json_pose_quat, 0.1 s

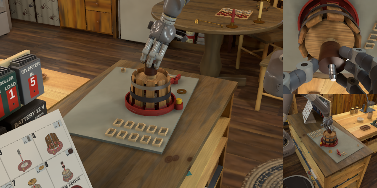R 621 69 216, 30 11 -95, -17 98 6, 46, tips 0 -32 175, 30 25 177, 0 37 178, -30 23 176. Base. Camera 78 1393 806, 36 -81 -46, -91 -41 1
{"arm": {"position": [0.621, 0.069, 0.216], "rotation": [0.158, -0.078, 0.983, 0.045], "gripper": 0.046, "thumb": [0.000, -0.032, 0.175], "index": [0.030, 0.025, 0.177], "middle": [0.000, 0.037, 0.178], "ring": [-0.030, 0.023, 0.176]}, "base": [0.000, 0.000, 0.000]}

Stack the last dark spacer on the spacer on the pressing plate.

{"arm": {"position": [0.622, 0.069, 0.217], "gripper": 0.031, "thumb": [0.000, -0.021, 0.172], "index": [0.030, 0.025, 0.176], "middle": [0.000, 0.020, 0.175], "ring": [-0.030, 0.025, 0.177]}}
